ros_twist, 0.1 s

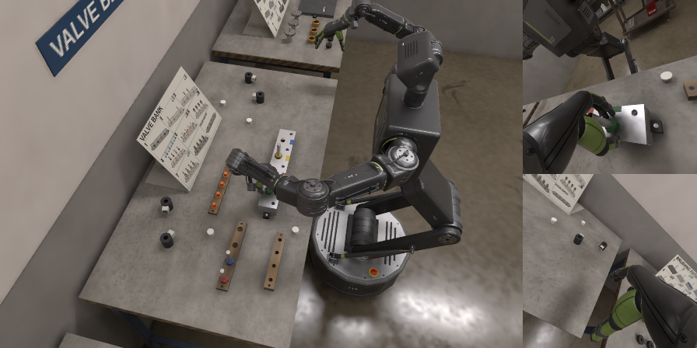R 335 -472 218, -1 0 -100, 100 0 -1, 96, tips 15 -12 123, 23 106 124, 6 106 125, -10 40 66, -21 39 60. L 451 255 68, 1 0 -100, 86 50 1, 35, tips 14 -21 124, 24 -71 125, 6 -73 125, -10 -42 58, -21 -41 53. Base. Camera 281 1034 1212, 15 -59 -80, -97 -24 -1

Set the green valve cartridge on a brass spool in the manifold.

right_twist: {linear: {x: 0.000, y: 0.000, z: 0.000}, angular: {x: 0.00, y: 0.00, z: 0.00}}
right_gripper: {position: 0.096}
right_thumb: {thumb_x: 0.000, thumb_y: 0.000, thumb_z: 0.000}
right_index: {index_x: 0.000, index_y: 0.000, index_z: 0.000}
right_middle: {middle_x: 0.000, middle_y: 0.000, middle_z: 0.000}
right_ring: {ring_x: 0.000, ring_y: 0.000, ring_z: 0.000}
right_little: {little_x: 0.000, little_y: 0.000, little_z: 0.000}
left_twist: {linear: {x: -0.004, y: 0.004, z: 0.001}, angular: {x: 0.00, y: 0.00, z: 2.07}}
left_gripper: {position: 0.038}
left_thumb: {thumb_x: 0.000, thumb_y: 0.000, thumb_z: 0.000}
left_index: {index_x: 0.000, index_y: 0.016, index_z: 0.009}
left_middle: {middle_x: 0.000, middle_y: 0.000, middle_z: 0.000}
left_ring: {ring_x: 0.000, ring_y: 0.000, ring_z: 0.018}
left_little: {little_x: 0.000, little_y: 0.000, little_z: 0.000}
cmd_vel: {linear: {x: 0.000, y: 0.000}, angular: {z: 0.00}}
